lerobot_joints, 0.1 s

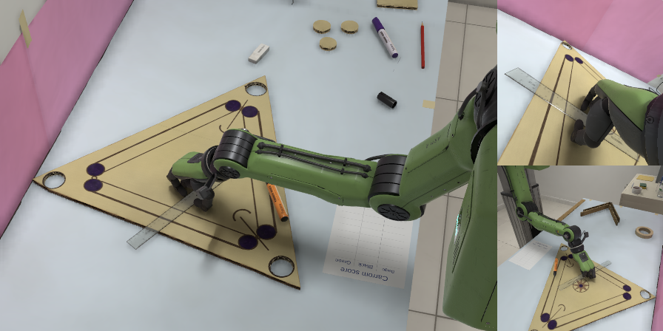R joints 17 17 72 -57 28, 575 -339 4, 0 0 -100, 88 -48 0, 12, tips 17 28 106, 18 65 107, 6 45 63, -10 42 56. Torso joints 734. Camera 238 646 1235, 15 -66 -74, -97 -23 1
{"j1.pos": 17.4, "j2.pos": 17.1, "j3.pos": 72.4, "j4.pos": -57.1, "j5.pos": 28.2, "grip.pos": 12, "thumb_x.pos": 17.4, "thumb_y.pos": 28.5, "thumb_z.pos": 106.3, "index_x.pos": 17.8, "index_y.pos": 65.3, "index_z.pos": 106.9, "middle_x.pos": 6.1, "middle_y.pos": 44.7, "middle_z.pos": 62.7, "ring_x.pos": -9.9, "ring_y.pos": 42.4, "ring_z.pos": 56.0, "t1.pos": 733.7}

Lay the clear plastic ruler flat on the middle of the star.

{"j1.pos": 17.2, "j2.pos": 17.3, "j3.pos": 73.9, "j4.pos": -58.4, "j5.pos": 28.3, "grip.pos": 0, "thumb_x.pos": 17.4, "thumb_y.pos": 33.5, "thumb_z.pos": 104.3, "index_x.pos": 18.6, "index_y.pos": 59.6, "index_z.pos": 104.5, "middle_x.pos": 6.1, "middle_y.pos": 44.9, "middle_z.pos": 62.5, "ring_x.pos": -9.9, "ring_y.pos": 42.4, "ring_z.pos": 56.0, "t1.pos": 733.6}
